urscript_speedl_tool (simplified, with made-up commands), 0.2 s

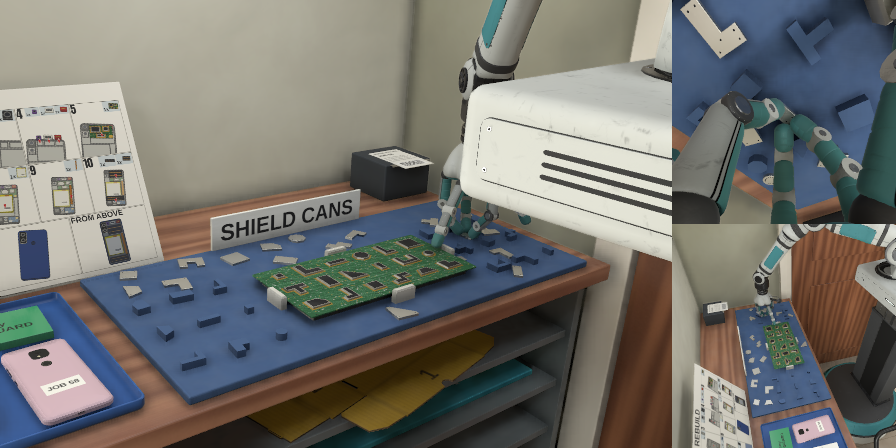R 247 445 1173, 0 100 0, -59 0 81, 11, tips 0 -13 146, 106 -35 135, 8 11 147, -8 11 146, -106 -35 135. Base. Camera 474, 2 36 93, 100 -5 0

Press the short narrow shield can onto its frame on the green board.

speedl(in_tool([0.000, 0.000, 0.000, 0.00, 0.00, 0.00]), a=5)
rq_move(255)
set_thumb([0.000, 0.000, 0.000])
set_index([-0.018, 0.006, 0.009])
set_middle([0.000, 0.000, 0.000])
set_ring([0.000, 0.000, 0.000])
set_little([0.018, 0.006, 0.009])
set_base([0.000, 0.000, 0.00])
